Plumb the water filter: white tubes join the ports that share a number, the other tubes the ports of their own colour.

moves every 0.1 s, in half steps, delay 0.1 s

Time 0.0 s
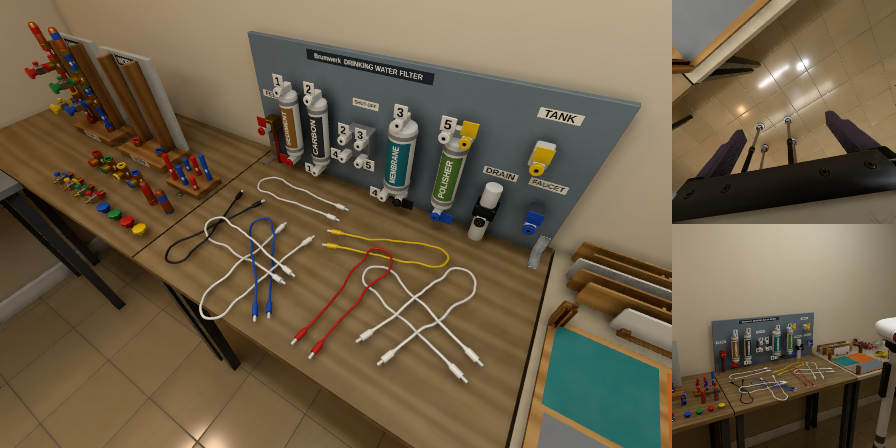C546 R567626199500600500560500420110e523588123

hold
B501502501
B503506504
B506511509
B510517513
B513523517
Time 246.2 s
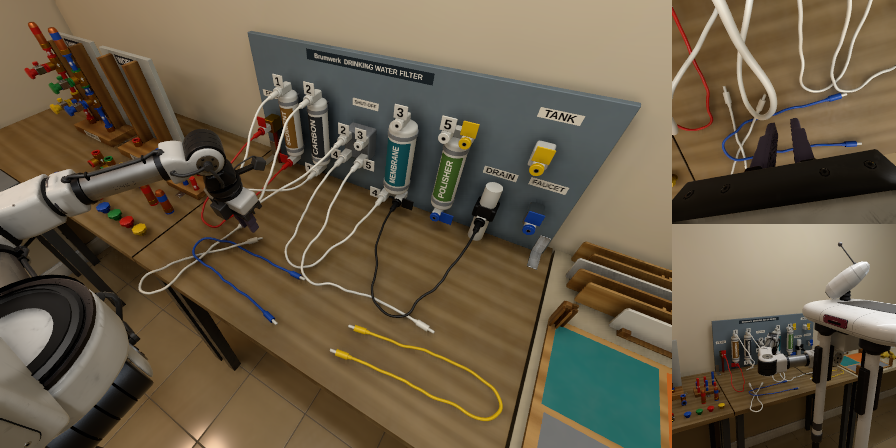C546 R436640382510599514582500442019e354588332

R375528537495500504500
R378532538495502504500
R383534541495502504500e478512458
R394538538e485508469
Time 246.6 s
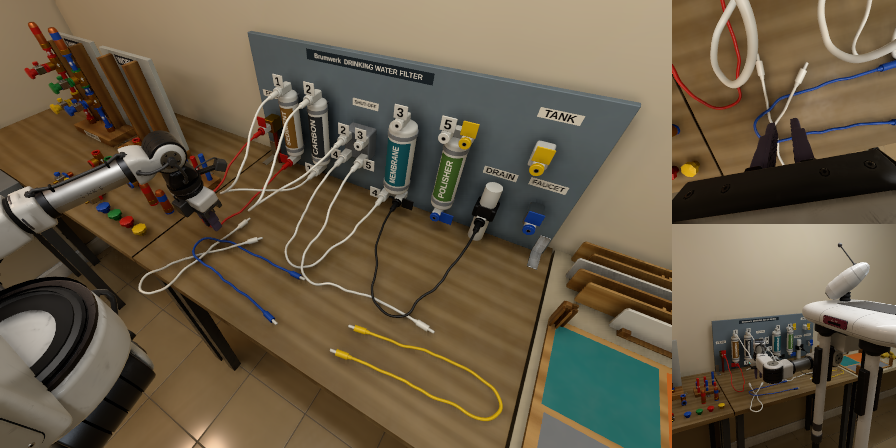C546 R411646390508599509581499442019e346591320

R423540530499500504500
R453538519
R482522509
R493508504500500500500
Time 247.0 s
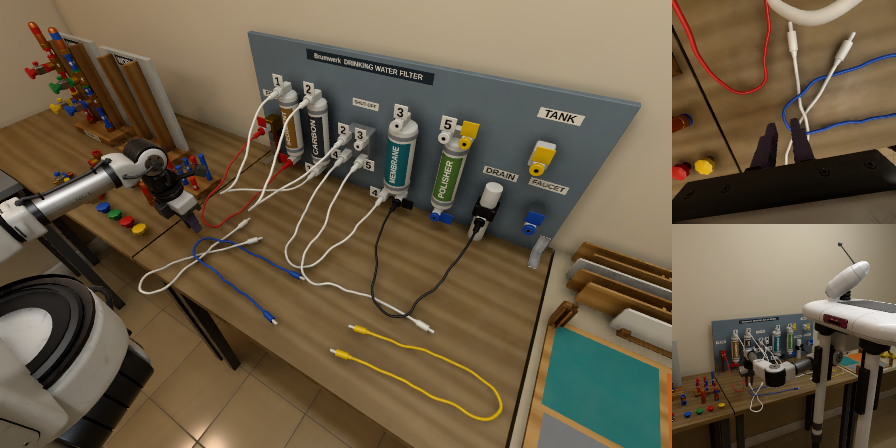C546 R397654395506599508581500441019e344593315

R500500500
hold
hold
hold
R503518497
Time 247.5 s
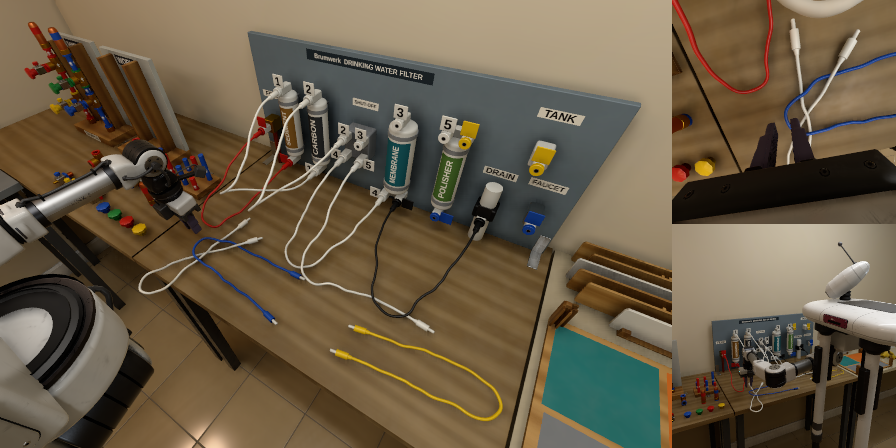C546 R397654395506599508581500441019e344594315

R505538495
R505554495
R501556498
R499552498
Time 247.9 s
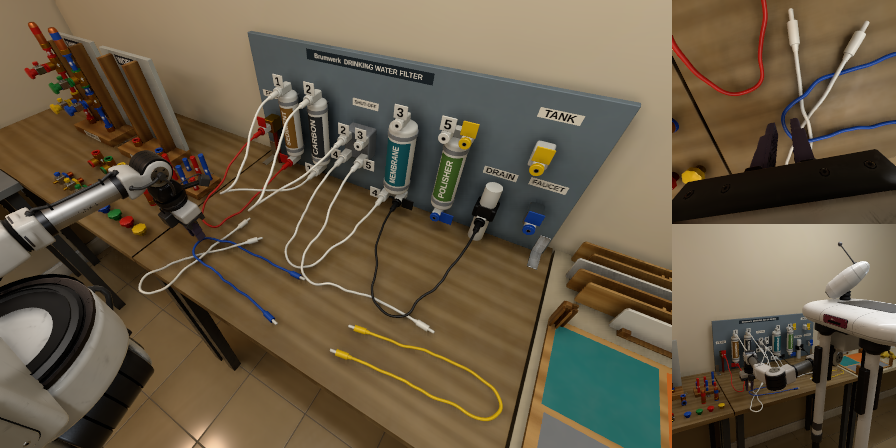C546 R398662394506599508581500441019e344598315

R500540500
R500522500
hold
R500500500
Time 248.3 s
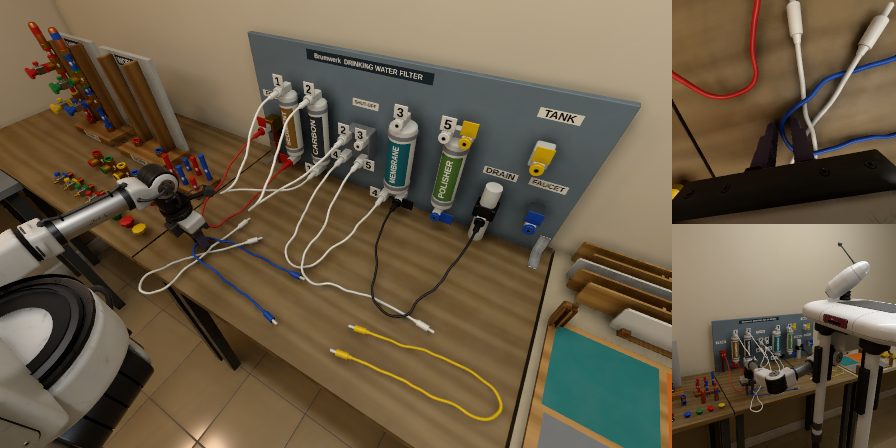C546 R398669394506599508581500441019e344602315

hold
hold
R500500500500500500481
hold
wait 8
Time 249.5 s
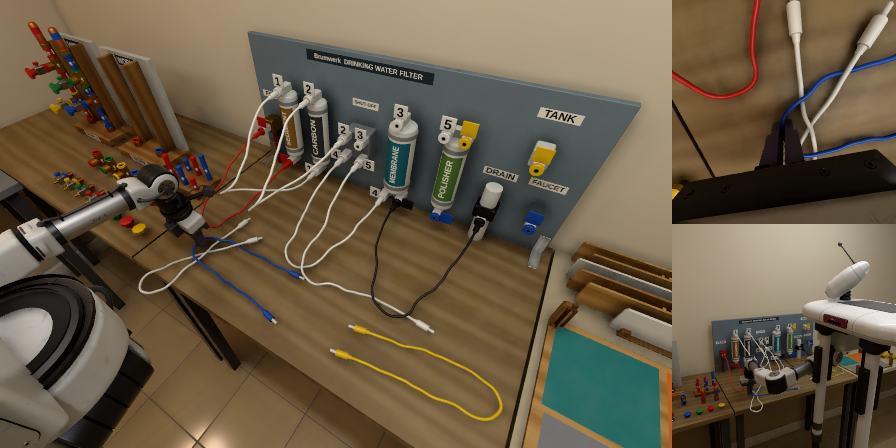C546 R398669394506599508581500441005e344602314

R501482502
R501452504
R505416505
R512388505e499444513
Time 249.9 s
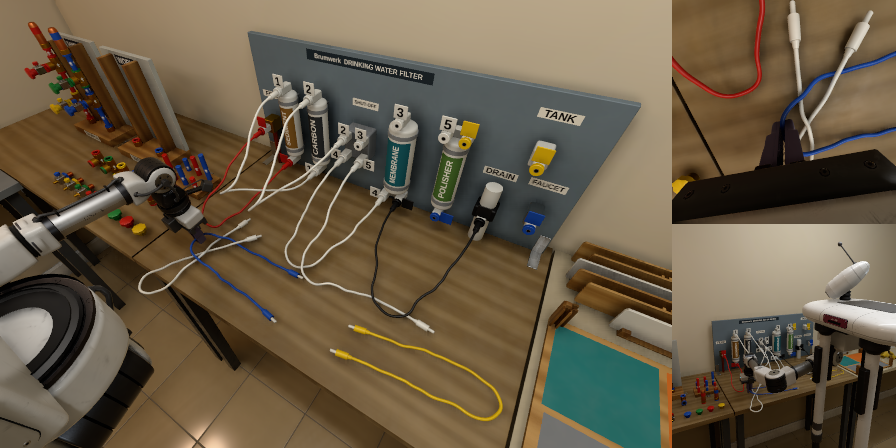C546 R398663394506599508581500441005e344601315

R521372500500498500500e503430518
R528368494e505430517
R532372487498498501500
R533372483498496501500e507434510
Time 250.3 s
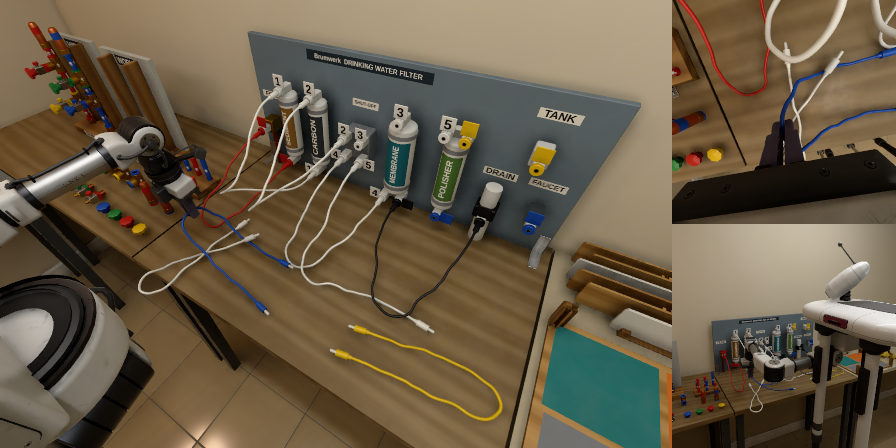C546 R402637394506599508582500442005e344588317

R535376478500496500500e511434511
R536374473500496500500e512430507
R536374471500496500500e514432506
R535378468499496498500e518432505
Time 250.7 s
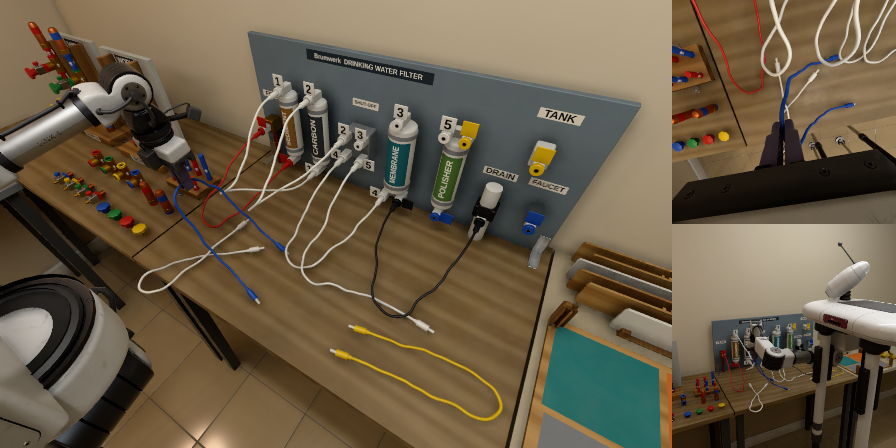C546 R409612390505600509583501445004e346575320

R536380465499494498500e519432503
R539382460498494501500e523430502
R545398459498494501500e524438504
R547426460500494500500e521450502
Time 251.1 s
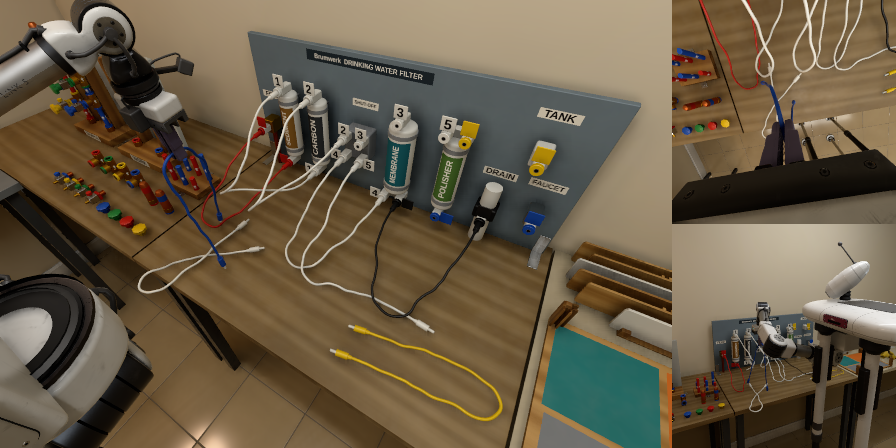C546 R417588382505600509585500448004e350561320

R537458469500494500500e515466502
R520484484e508482500
Re502496499
hold
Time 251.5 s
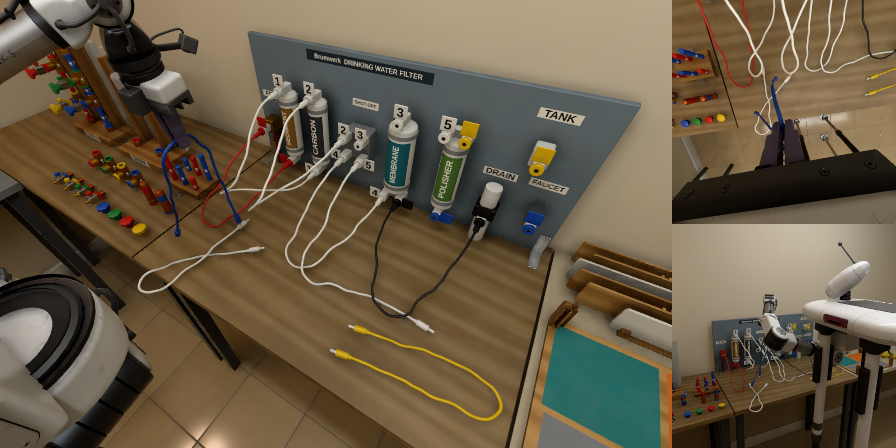C546 R423580377504600509587501451004e354553320

hold
hold
hold
hold
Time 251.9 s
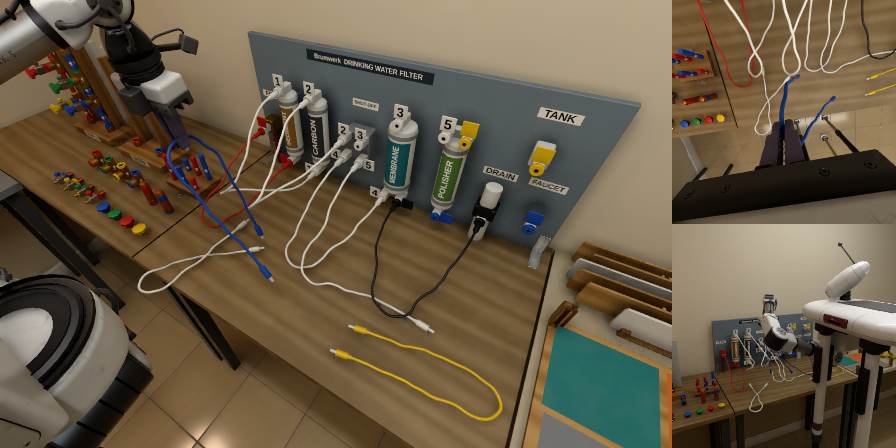C546 R423580377505600509587500451004e354553320

hold
hold
hold
hold
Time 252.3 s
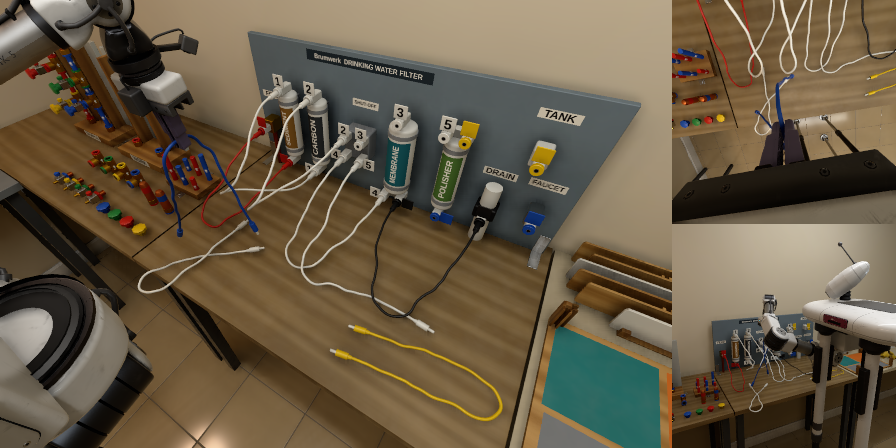C546 R423580377505600509587500451004e354553320

hold
hold
hold
hold
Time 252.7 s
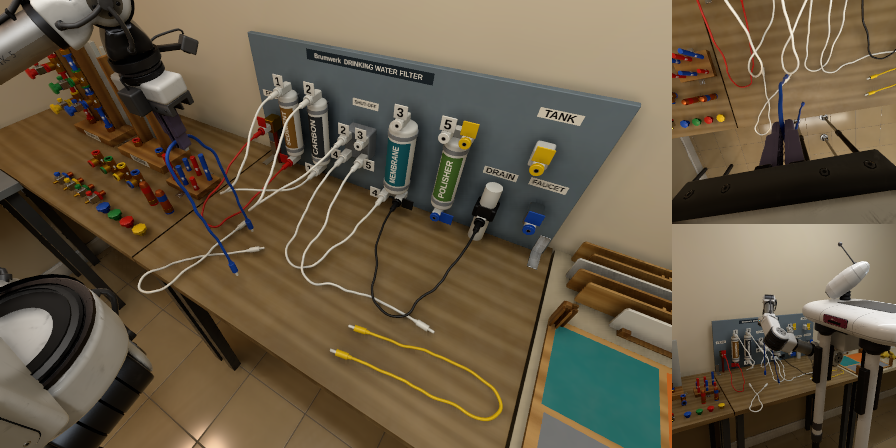C546 R423580377505600509587500451004e354553320

hold
hold
hold
hold
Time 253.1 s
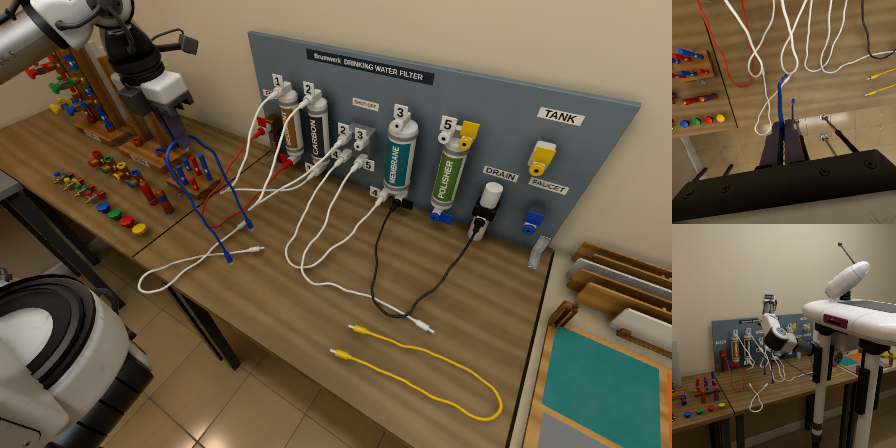C546 R423580377505600509587500451004e354553320

hold
hold
hold
hold
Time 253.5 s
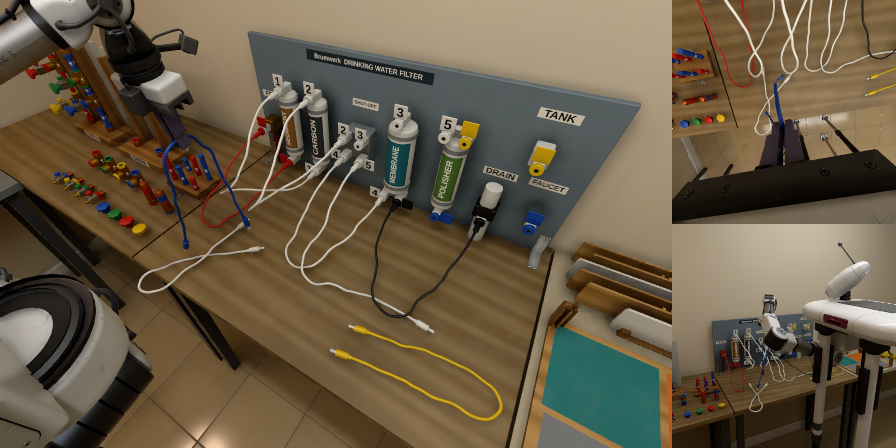C546 R423580377505600509587500451004e354553320

hold
hold
hold
hold
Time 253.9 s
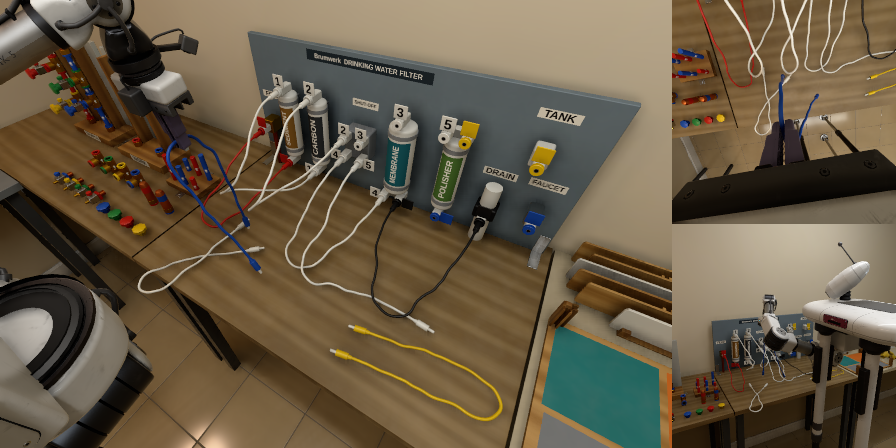C546 R423580377505600509587500451004e354553320

hold
hold
hold
hold
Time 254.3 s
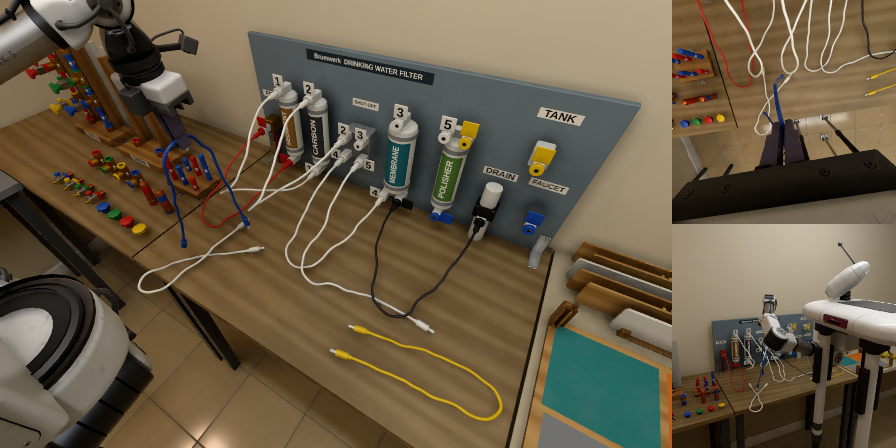C546 R423580377505600509587500451004e354553320

hold
hold
hold
hold
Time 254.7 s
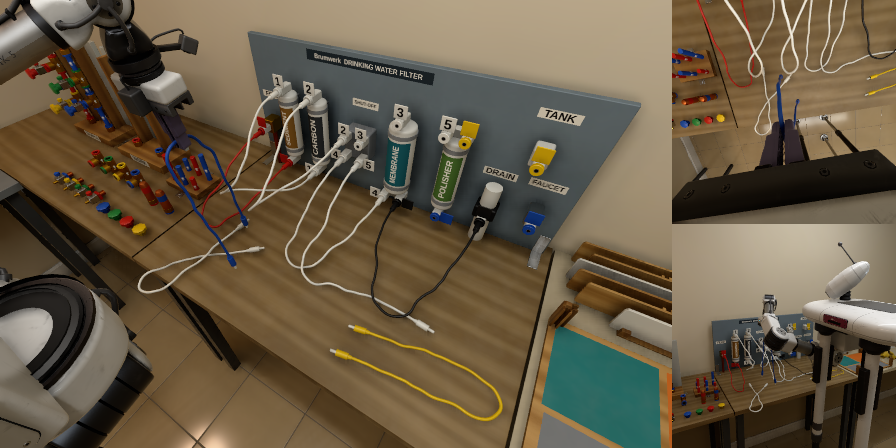C546 R423580377505600509587500451004e354553320

hold
hold
hold
hold
